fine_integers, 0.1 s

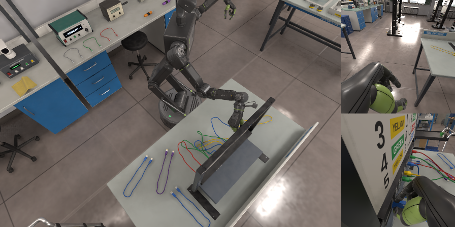R 536 -587 205, 48 -33 -81, -55 -83 1, 0, tips 11 39 123, 15 61 127, 7 45 63, -10 43 56, -22 42 51. L 329 420 287, -11 -63 -77, -99 17 0, 14, tips 15 -26 124, 15 -67 125, 6 -44 74, -10 -40 66, -21 -39 60. Base. Camera 304 -1152 1322, -18 47 -87, 96 26 -6
53608,-58704,20543,27070,-8108,8653,0,1076,3937,12269,1518,6136,12680,695,4484,6264,-994,4335,5593,-2231,4164,5059,32908,41973,28680,16390,-19473,5909,1393,1478,-2624,12427,1524,-6671,12511,614,-4363,7447,-967,-4022,6626,-2145,-3899,5972,0,0,0

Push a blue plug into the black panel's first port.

54109,-58660,20294,27181,-7895,8792,0,1864,6810,10911,2284,2363,10767,691,4482,6248,-1004,4347,5583,-2203,4167,5048,33054,41932,28647,16389,-19452,5882,1429,1458,-2550,12390,1453,-6660,12512,591,-4349,7396,-971,-4039,6563,-2110,-3882,5901,3,-3,-4
